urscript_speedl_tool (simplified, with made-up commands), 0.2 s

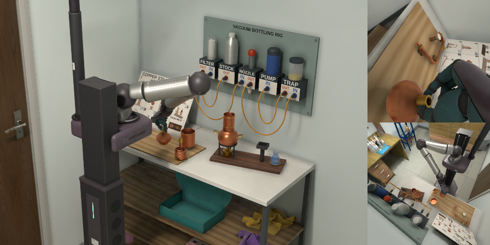R -93 1217 2695, 28 92 27, -70 0 72, 6, tips 15 31 124, 15 60 126, 6 44 68, -10 40 59, -21 40 54. Base. Camera 1354, 0 40 92, 100 -1 0

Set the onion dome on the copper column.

speedl(in_tool([-0.161, -0.117, -0.128, 0.21, 0.03, 0.57]), a=5)
rq_move(255)
set_thumb([0.000, 0.000, 0.000])
set_index([0.000, 0.000, 0.000])
set_middle([0.000, 0.000, -0.007])
set_ring([0.000, 0.000, 0.000])
set_little([-0.002, 0.006, -0.005])
set_base([0.000, 0.000, 0.00])
